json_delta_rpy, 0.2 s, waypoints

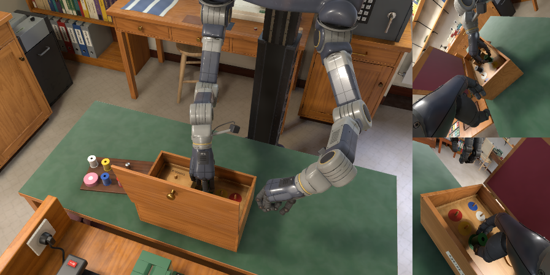R 604 -21 107, 0 0 -100, 91 42 1, 22, tips 14 29 124, 24 65 125, 6 66 125, -10 43 56, -22 42 51. L 656 205 187, 20 1 -98, -5 100 0, 30, tips 15 -24 124, 24 -70 126, 6 -69 125, -10 -40 66, -22 -39 60. Base. Camera 1179 239 1040, -61 -28 -75, -40 92 -2

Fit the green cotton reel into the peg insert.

{"right": {"position": {"x": -0.1, "y": -0.1, "z": -2.8}, "rotation": {"roll": -0.1, "pitch": 0.2, "yaw": 0.0}, "grip": 0.08, "thumb": {"thumb_x": 0.5, "thumb_y": 3.1, "thumb_z": -1.0}, "index": {"index_x": 0.0, "index_y": -1.5, "index_z": -0.5}, "middle": {"middle_x": 0.2, "middle_y": -2.0, "middle_z": -0.5}, "ring": {"ring_x": 0.7, "ring_y": -0.6, "ring_z": 0.4}, "little": {"little_x": 0.5, "little_y": 0.0, "little_z": -0.1}}, "left": {"position": {"x": 0.1, "y": -0.2, "z": 0.0}, "rotation": {"roll": 0.3, "pitch": -0.7, "yaw": 0.0}, "grip": 0.32, "thumb": {"thumb_x": 0.0, "thumb_y": -0.1, "thumb_z": 0.0}, "middle": {"middle_x": -0.3, "middle_y": 0.6, "middle_z": -0.2}, "ring": {"ring_x": 0.0, "ring_y": 0.0, "ring_z": 0.1}, "little": {"little_x": 0.2, "little_y": 0.0, "little_z": 0.0}}, "base": {"forward": 0.3, "left": -0.5, "turn_left": 0.0}}
